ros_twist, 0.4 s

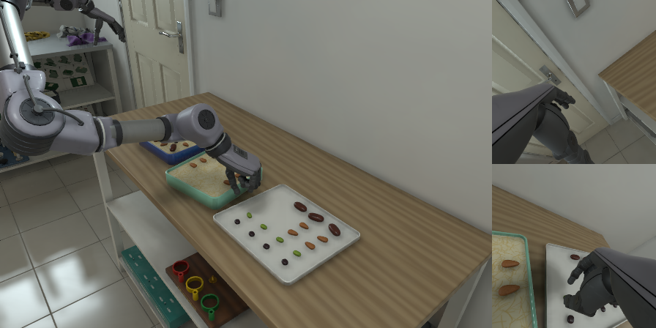R 404 -572 75, 0 1 -100, 83 -55 0, 8, tips 15 30 124, 22 63 126, 5 43 74, -11 40 66, -27 37 59. L 454 443 250, 0 0 -100, -100 0 0, 96, tips 15 12 123, 26 -105 124, 5 -106 125, -16 -106 122, -40 -102 103. Base. Camera -67 -1195 613, 52 68 -51, 80 -60 1

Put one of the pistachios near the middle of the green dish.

right_twist: {linear: {x: -0.004, y: -0.058, z: -0.031}, angular: {x: -0.01, y: 0.00, z: -0.12}}
right_gripper: {position: 0.009}
right_thumb: {thumb_x: 0.000, thumb_y: 0.000, thumb_z: 0.000}
right_index: {index_x: 0.000, index_y: 0.000, index_z: 0.000}
right_middle: {middle_x: 0.000, middle_y: 0.000, middle_z: 0.000}
right_ring: {ring_x: 0.000, ring_y: 0.000, ring_z: 0.000}
right_little: {little_x: 0.000, little_y: 0.000, little_z: 0.000}
left_twist: {linear: {x: 0.000, y: 0.000, z: 0.000}, angular: {x: 0.00, y: 0.00, z: 0.00}}
left_gripper: {position: 0.096}
left_thumb: {thumb_x: 0.000, thumb_y: 0.000, thumb_z: 0.000}
left_index: {index_x: 0.000, index_y: 0.000, index_z: 0.000}
left_middle: {middle_x: 0.000, middle_y: 0.000, middle_z: 0.000}
left_ring: {ring_x: 0.000, ring_y: 0.000, ring_z: 0.000}
left_little: {little_x: 0.000, little_y: 0.000, little_z: 0.000}
cmd_vel: {linear: {x: 0.000, y: 0.000}, angular: {z: 0.000}}
